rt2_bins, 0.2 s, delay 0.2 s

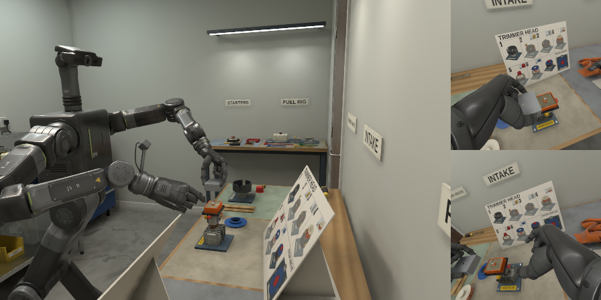R 460 -307 1101, 41 71 -58, 86 -50 -1, 40, tips 15 9 125, 15 84 126, 6 44 74, -10 40 66, -22 39 59. L 516 -107 1082, -13 -51 -85, -97 23 1, 32, tips 15 -14 124, 15 -78 126, 6 -45 63, -10 -43 56, -22 -42 51. Base. Camera 571 -1173 1420, -1 98 -20, 100 0 -3

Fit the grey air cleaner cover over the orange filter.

0 128 128 128 128 128 128 147 128 128 128 128 128 128 128 128 128 128 128 128 128 128 128 128 128 128 128 128 128 210 128 128 128 128 128 128 128 128 128 128 128 128 128 128 128 128 128 128
